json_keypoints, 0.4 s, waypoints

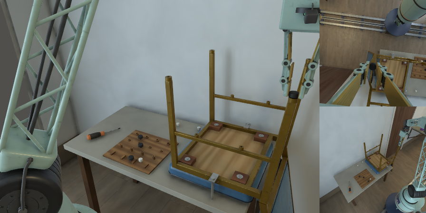R 116 -707 507, 0 0 -100, 74 67 0, 25. Base. Camera -447 -189 803, 87 -20 -44, -25 -97 -6
{"arm": {"points": [115.9, -706.8, 627.3, 99.6, -721.9, 507.3, 132.9, -691.3, 507.4]}, "base": [0.0, 0.0, 0.000]}

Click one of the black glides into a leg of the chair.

{"arm": {"points": [115.8, -706.5, 613.3, 108.6, -713.2, 493.3, 123.7, -699.3, 493.4]}, "base": [0.2, 0.1, 0.000]}
